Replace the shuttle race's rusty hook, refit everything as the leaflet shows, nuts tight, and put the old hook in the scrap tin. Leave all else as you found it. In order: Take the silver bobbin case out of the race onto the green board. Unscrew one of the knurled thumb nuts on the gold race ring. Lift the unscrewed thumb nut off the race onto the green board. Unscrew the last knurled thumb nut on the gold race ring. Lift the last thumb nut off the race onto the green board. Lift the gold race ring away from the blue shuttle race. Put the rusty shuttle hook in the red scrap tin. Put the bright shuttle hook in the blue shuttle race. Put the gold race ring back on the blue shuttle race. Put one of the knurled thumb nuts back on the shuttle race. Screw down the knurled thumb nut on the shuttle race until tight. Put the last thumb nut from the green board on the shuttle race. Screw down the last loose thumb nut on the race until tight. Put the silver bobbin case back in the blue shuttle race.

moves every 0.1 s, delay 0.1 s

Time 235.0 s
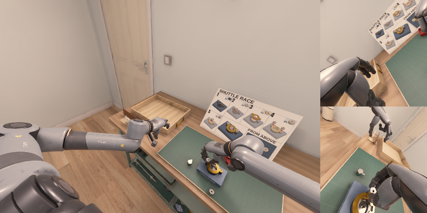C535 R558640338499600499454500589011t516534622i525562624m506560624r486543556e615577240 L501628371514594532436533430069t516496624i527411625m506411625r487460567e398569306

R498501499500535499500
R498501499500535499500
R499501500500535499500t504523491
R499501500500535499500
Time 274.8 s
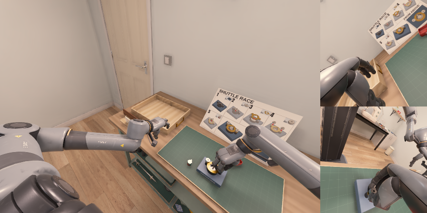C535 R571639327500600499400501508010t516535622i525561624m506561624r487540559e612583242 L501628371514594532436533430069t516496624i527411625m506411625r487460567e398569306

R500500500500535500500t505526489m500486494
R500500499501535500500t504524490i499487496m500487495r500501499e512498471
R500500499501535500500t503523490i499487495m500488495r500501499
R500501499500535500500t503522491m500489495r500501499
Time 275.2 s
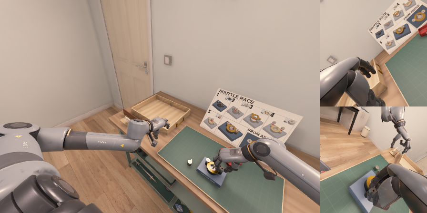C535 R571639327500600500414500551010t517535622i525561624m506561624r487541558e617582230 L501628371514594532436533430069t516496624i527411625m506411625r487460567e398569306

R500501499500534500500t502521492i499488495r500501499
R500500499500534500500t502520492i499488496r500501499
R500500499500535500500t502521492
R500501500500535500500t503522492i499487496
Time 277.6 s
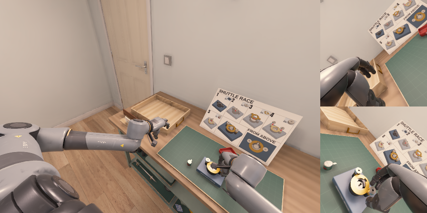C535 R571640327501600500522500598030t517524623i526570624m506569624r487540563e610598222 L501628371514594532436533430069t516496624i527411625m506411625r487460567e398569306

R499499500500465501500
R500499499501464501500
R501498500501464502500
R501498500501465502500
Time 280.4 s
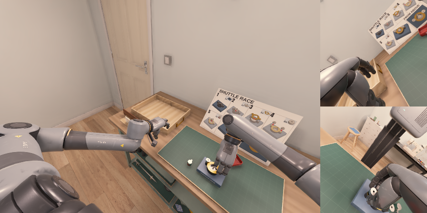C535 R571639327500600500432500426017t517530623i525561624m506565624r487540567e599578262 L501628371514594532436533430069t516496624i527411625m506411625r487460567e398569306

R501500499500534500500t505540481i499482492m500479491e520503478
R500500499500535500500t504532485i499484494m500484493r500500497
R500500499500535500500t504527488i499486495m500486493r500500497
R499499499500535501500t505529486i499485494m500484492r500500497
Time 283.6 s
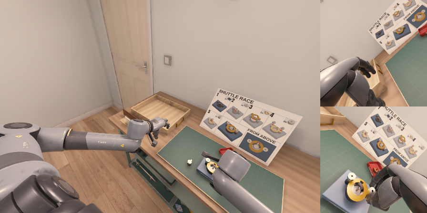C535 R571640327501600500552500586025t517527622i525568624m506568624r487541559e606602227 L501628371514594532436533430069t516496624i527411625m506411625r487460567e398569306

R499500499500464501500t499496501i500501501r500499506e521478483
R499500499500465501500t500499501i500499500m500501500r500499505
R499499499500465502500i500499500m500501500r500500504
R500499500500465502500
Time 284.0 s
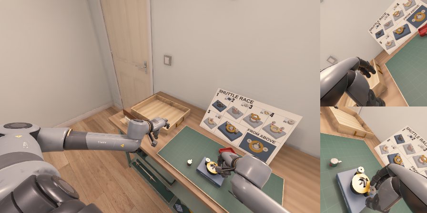C535 R571640327501600499509500600030t517523624i526570625m506569624r487540565e614593222 L501628371514594532436533430069t516496624i527411625m506411625r487460567e398569306

R500499500500464501500r500500501
R500499500501465501500
R501499500501465502500
R501499500500465501500
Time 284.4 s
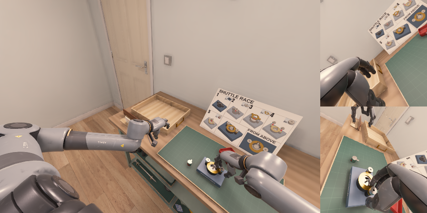C535 R571640326501600500459501591031t517523624i526570625m506570625r487540566e619582223 L501628371514594532436533430069t516496624i527411625m506411625r487460567e398569306

R501499501500466501500
R500499502500466501500
R500498501500465501500
R499498501500465501500
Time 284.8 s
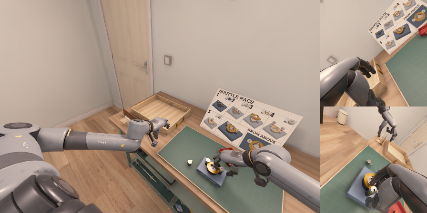C535 R571640326501600499416501554031t517523624i526570625m506570625r487540566e618578231 L501628371514594532436533430069t516496624i527411625m506411625r487460567e398569306

R499498501500465501500
R499499501500465501500
R500499501500466501500
R500499501500466501500
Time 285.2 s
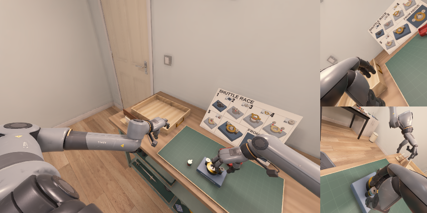C535 R571640326500600500400500505031t517523624i526570625m506570625r487540566e613579243 L501628371514594532436533430069t516496624i527411625m506411625r487460567e398569306

R500499501500465500500
R499500501500465500500
R499500501500466500500
R499499501500466499500e480493528
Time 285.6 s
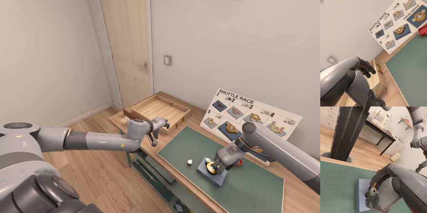C535 R571640327499600500408499461031t517523624i526570625m506570625r487540566e605578255 L501628371514594532436533430069t516496624i527411625m506411625r487460567e398569306

R500499501500466499500
R500499501500468500500t500503500i500497500m500497500
R500500500499479500500t500509500i499495500m500492500
R500500500500491499500t500510500i499494500
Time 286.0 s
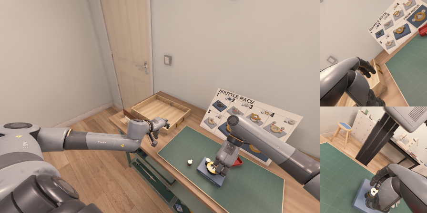C535 R571639327499600500436499423028t517525624i525569625m506569625r487540566e598576263 L501628371514594532436533430069t516496624i527411625m506411625r487460567e398569306

Rt500504500i499494500
Rt500504500i499494500m500496500
R500500500t501514496i499493498m500493497r500500499
Rt503526489i499488495m500487494r500500497
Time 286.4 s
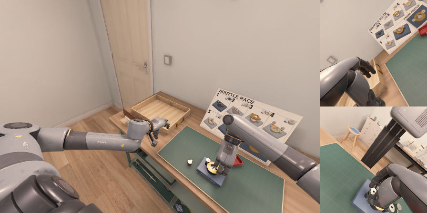C535 R571639327500600500439500421013t517532624i525561625m506562625r487540566e597576264 L501628371514594532436533430069t516496624i527411625m506411625r487460567e398569306

R500500500500502500500t502520492i499492496m500490495
R500500500500514500500t502520493i499491497m500488496r500500497
R500499499500528500500r500500497e517501484
R500499499500534500500t502520493m500488495
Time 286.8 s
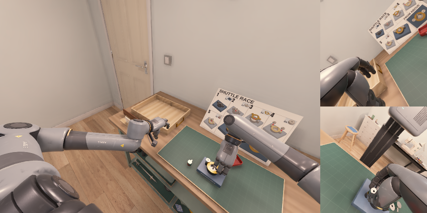C535 R571640327500600500429500430011t517534623i525561624m506562625r487540563e601577260 L501628371514594532436533430069t516496624i527411625m506411625r487460567e398569306

R500500499500535500500t502522492i499490497m500487494r500500497
R500500500500535500500
R500500500500535500500t502521492r500501497
R500500500500536500500t502519493i499491497m500489495e519501469
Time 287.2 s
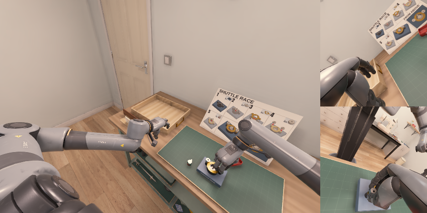C535 R571639327501600499402500481011t517534623i525560624m506561625r487540559e609579249 L501628371514594532436533430069t516496624i527411625m506411625r487460567e398569306

R500500500501536500500t502517494i499492497m500490496r500501498
R500500500501535500500t501514496i500494498m500492497r500501498
R501500500500535500500t501515495i499493498m500491496
R501500500500535500500t501514495r500501499
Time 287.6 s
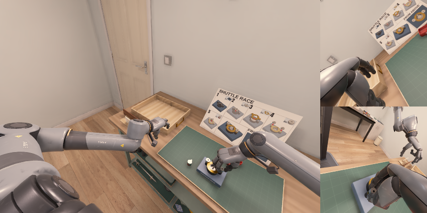C535 R571639327500600499404501527011t517534623i525561624m506562625r487542557e616579237 L501628371514594532436533430069t516496624i527411625m506411625r487460567e398569306

R501501500501534500500e511493475
R501500500501534500500 L500500500
R501500499500535500500
R501501499500535500500
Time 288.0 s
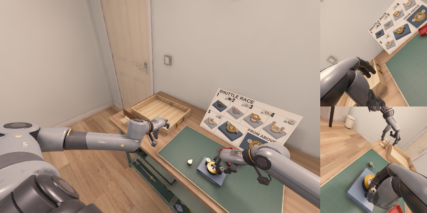C535 R571639327500600500435500576011t517534623i525561625m506561625r486542556e620577227 L501628371514594532436533430069t516496624i527411625m506411625r487460567e398569306

R501501499500535500500 L501500500
R501500499500535499500t501515495
R501501499500535499500i499492497m500490496
R501501499499535499500
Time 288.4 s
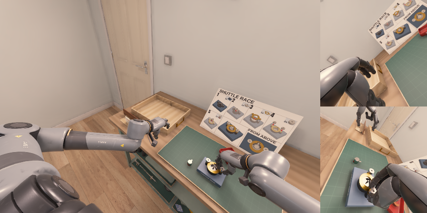C535 R571639327500600500474500597011t517534623i525561625m506562625r486542556e618585222 L501628371514594532436533430069t516496624i527411625m506411625r487460567e398569306

R501501499499536499500
R501501500499536499500
R501501500499536499500t502517494i499491497m500489495
R502501500499535498500
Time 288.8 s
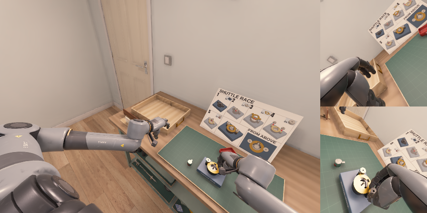C535 R571639327499600500533500594011t517534623i525561624m506561625r486542556e612596225 L501628371514594532436533430069t516496624i527411625m506411625r487460567e398569306

R502501500500535498500
R502501500500535499500i499490497e479516522 L500500499
R502500500499533499500t500514496i499493498m500493497
R502500500499522499500t500505499i500498499m500498499
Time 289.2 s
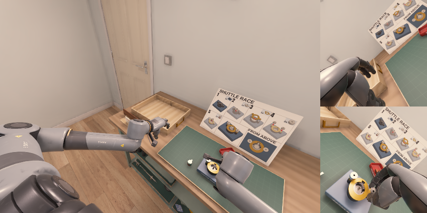C535 R571639327499600500571500570011t518534623i525561624m506560624r486542556e603603234 L501628371514594532436533430069t516496624i527411625m506411625r487460567e398569306

Rt500500499i500501500m500501500
R502501499500498500500t500500499i500502500m500502500
R501501498500491500500t500499499i500502500m500502500
R500501498500480500500t500499500i500503500m500503500
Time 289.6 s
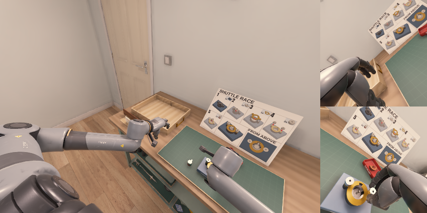C535 R571639327500600500577500564016t518530623i525563625m506562624r486542556e602604234 L501628371514594532436533430069t516496624i527411625m506411625r487460567e398569306

R499500499499470501500t499495500i501506500m500506500r500499502
R499500499499465501500t499492500i501507500m500507500r500499505e523481480
R499499499500465501500t499494500i500505500r500500506
R499499499501464501500i500502500r500499506
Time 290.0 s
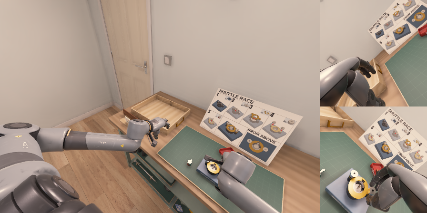C535 R571639327501600499540501592029t517524623i526570625m506569624r487541561e610597227 L501628371514594532436533430069t516496624i527411625m506411625r487460567e398569306

R499500500501464502500r500499505
R499499500500465502500r500499504
R500499500500465501500
R500499500501465501500
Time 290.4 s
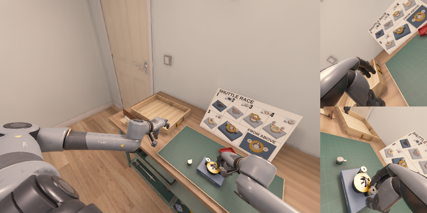C535 R571640327501600499496501600031t517523623i526570625m506570624r487540566e617588222 L501628371514594532436533430069t516496624i527411625m506411625r487460567e398569306

R500499500501465502500
R500498500501465502500
R501498500501465501500
R501499501500466501500
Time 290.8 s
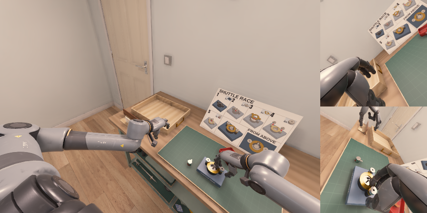C535 R571640327500600500447501585031t517523623i526570625m506570624r487540566e620578226 L501628371514594532436533430069t516496624i527411625m506411625r487460567e398569306

R500499501500466501500
R499498501500465501500
R499498501501465501500
R499499501501465501500
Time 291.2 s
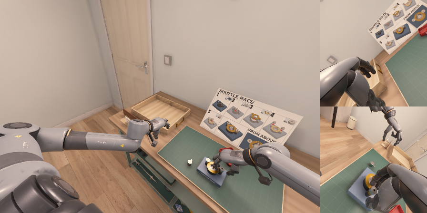C535 R571640326500600500409500542031t517523623i526570625m506570624r487540566e618576234 L501628371514594532436533430069t516496624i527411625m506411625r487460567e398569306

R499499501500465500500
R499499501499466500500
R499499502500466500500e484498532
R500500501500465500500
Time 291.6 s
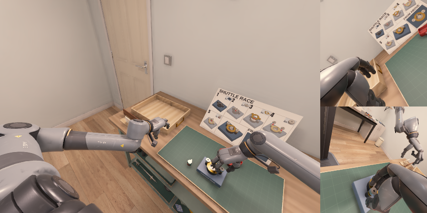C535 R571640327500600500400500499031t517523623i526570625m506570624r487540566e612577246 L501628371514594532436533430069t516496624i527411625m506411625r487460567e398569306

R500499501500465500500
R499499500499466500500
R499500501500466500500
R500500501500466500500e479493526
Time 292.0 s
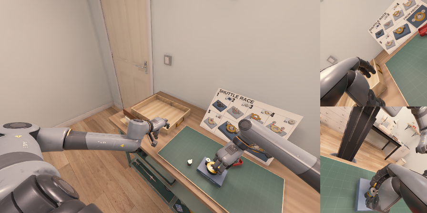C535 R571639327499600500417499444031t517523623i526570625m506570624r487540566e603576258 L501628371514594532436533430069t516496624i527411625m506411625r487460567e398569306

R500500501500468499500t500502500i500498500m500498500
R500499501500479499500t500507500i499492500m500492500
R500500500500491499500t500503500i500497500m500498500
Rt501511498i500495499m500496499r500500499 L500499500
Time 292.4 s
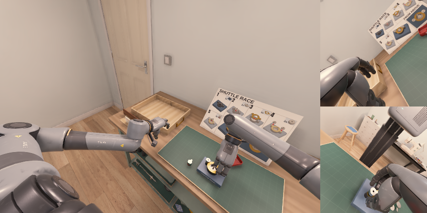C535 R571639327500600500439500421023t517527623i525566625m506566624r487540566e598574264 L501628371514594532436533430069t516496624i527411625m506411625r487460567e398569306

Rt500499500i500498500m500498500r500500501
Rt500502500i500496500m500496500 L500500500
Rt499495501m500496500r500500501
Rt500505499i500497499m500497499r500500499
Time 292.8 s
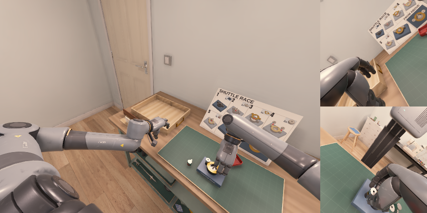C535 R571639327500600500439500420017t517530623i525563625m506563624r487540567e598574264 L501628371514594532436533430069t516496624i527411625m506411625r487460567e398569306

R500500500500508500500t502522492i499490496m500490495r500500497
R501500500500522500500t505537483i499483492m500483491
R500500499500531500500t505536482i498481492m500482491r500500497
R500500499500535500500t505535482i498480492m500481491r500500497
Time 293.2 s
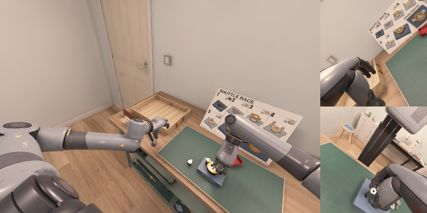C535 R571639327500600500424500435010t517535622i525561623m506561623r487541564e602576259 L501628371514594532436533430069t516496624i527411625m506411625r487460567e398569306

R500500499500535500500r500500497e522500473
R500500499500535500500r500500497
R500500500500535501500t506533484i499482493m500482491r500500497
R500500500501535501500t505530486i499484494m500484492
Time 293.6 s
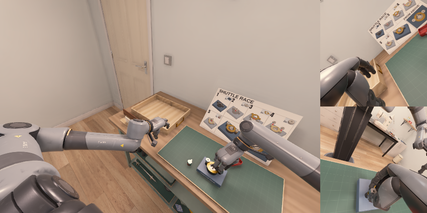C535 R571639327501600499402500481010t516534622i525560624m506561624r487541561e611576248 L501628371514594532436533430069t516496624i527411625m506411625r487460567e398569306

R500500500501535500500t505527488i499486494m500485493r500501497
R500500500500535500500t504525490i499486495m500486494
R501500500500535500500t504523491i499487495m500487494
R501500500500535499500t503522491i499488495m500488494r500501499e512491474
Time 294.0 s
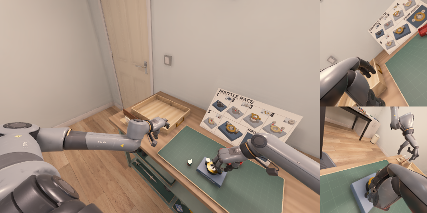C535 R571639327500600499406500533010t517534622i525560624m506561624r487541557e618576235 L501628371514594532436533430069t516496624i527411625m506411625r487460567e398569306

R501501500500535499500t503521492m500489495
R501501500500535500500t502520492i499489496r500501499
R501500499500535500500t503521492i499488496m500488495
R501501499500534500500t503523490i499487495m500488494 L501500500
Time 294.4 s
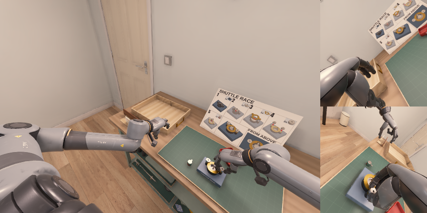C535 R571639327500600499440501580011t517534622i525561624m506561624r486543556e621575227 L501628371514594532436533430069t516496624i527411625m506411625r487460567e398569306

R501501499500535500500t503524490i499486495m500487494
R501501499500535499500
R501501499500535499500m500486493
R501501499500535499500
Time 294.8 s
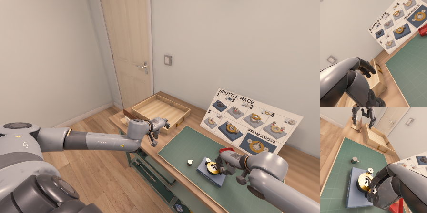C535 R571639327500600500487500599010t517534622i525561624m506561624r486543556e619584222 L501628371514594532436533430069t516496624i527411625m506411625r487460567e398569306

R501501499499536499500
R501501500499536499500
R502501500499535499500e484520516
R502501499499535499500
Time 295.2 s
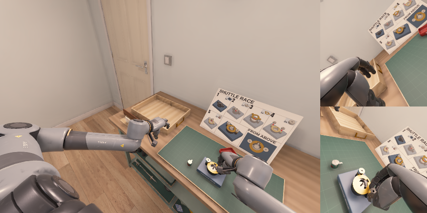C535 R571639327499600500533500594010t518534622i525561624m506561624r486543556e612594226 L501628371514594532436533430069t516496624i527411625m506411625r487460567e398569306

R502501500499536499500
R502501500499536499500
R502501500499528499500t501513496i499493498m500494498e483511520
R502501499499515499500t500501500i500501500m500501500
